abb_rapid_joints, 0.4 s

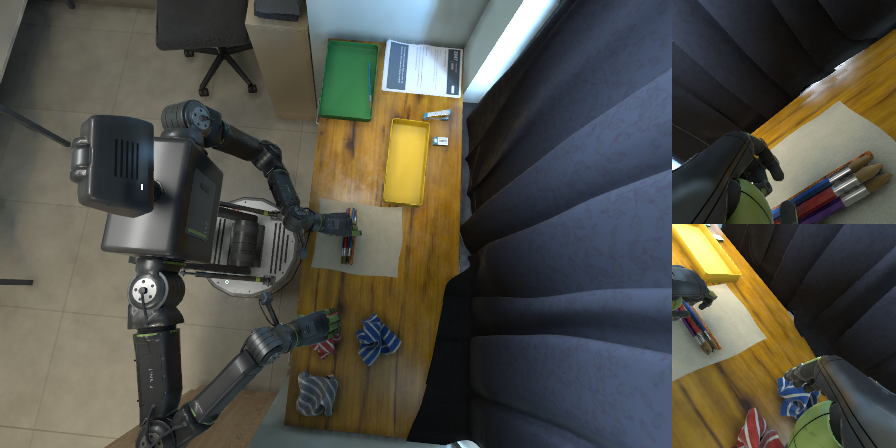R joints 92 80 -85 130 -104 64 -147, 410 -270 951, -1 0 -100, 94 34 -1, 96, tips 15 -12 123, 21 106 124, 4 106 125, -13 107 122, -28 104 102. L joints 25 8 -53 108 -22 -83 54, 493 4 791, 35 2 -94, -94 -2 -35, 12, tips 18 -28 106, 18 -66 107, 6 -44 74, -10 -40 66, -22 -39 59. Torso joints 354. Base. Camera 467 -190 1922, -2 20 -98, 100 8 0
T_ROB_R: MoveAbsJ [92.5,79.9,-84.6,129.6,-103.9,64.3,-146.6], vmax, fine, tool0;
T_ROB_R: g_MoveTo 96.0;
T_ROB_R: Set_thumb [14.9,-12.0,123.1];
T_ROB_R: Set_index [21.1,105.7,124.2];
T_ROB_R: Set_middle [3.9,106.3,125.3];
T_ROB_R: Set_ring [-12.5,106.7,121.6];
T_ROB_R: Set_little [-28.2,104.4,102.2];
T_ROB_L: MoveAbsJ [25.4,8.4,-52.8,107.9,-21.5,-83.0,53.9], vmax, fine, tool0;
T_ROB_L: g_MoveTo 12.1;
T_ROB_L: Set_thumb [17.6,-27.9,106.1];
T_ROB_L: Set_index [17.7,-66.0,107.4];
T_ROB_L: Set_middle [6.4,-43.9,74.0];
T_ROB_L: Set_ring [-10.0,-40.2,66.0];
T_ROB_L: Set_little [-21.5,-39.2,59.2];
Set_torso [353.7];
Set_base [0.0,0.0,0.0];

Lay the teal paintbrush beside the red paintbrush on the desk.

T_ROB_R: MoveAbsJ [92.4,79.9,-84.6,129.6,-103.9,64.3,-146.5], vmax, fine, tool0;
T_ROB_L: MoveAbsJ [25.2,16.7,-44.6,117.1,-10.7,-86.5,47.8], vmax, fine, tool0;
T_ROB_L: g_MoveTo 22.6;
T_ROB_L: Set_thumb [16.4,-20.7,107.3];
T_ROB_L: Set_index [16.5,-73.1,107.5];
T_ROB_L: Set_middle [6.4,-43.9,74.1];
T_ROB_L: Set_ring [-10.1,-40.0,65.3];
T_ROB_L: Set_little [-21.3,-39.4,59.2];
Set_base [0.2,0.0,0.0];
